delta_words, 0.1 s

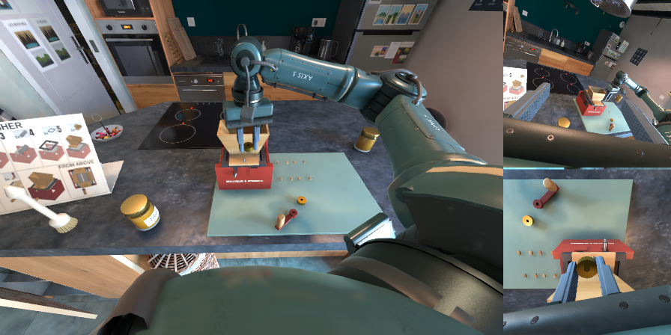R -9 280 376, 0 100 -1, -97 0 -25, 28. L -491 20 11, 44 7 89, 88 -22 -42, 110. Base. Head -28 44. Camera 496, 0 70 72, 100 0 0

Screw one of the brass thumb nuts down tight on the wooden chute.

R left 9 down 5 away 9 tipaway 1 ccw 16 close 11 L right 0 B500500500
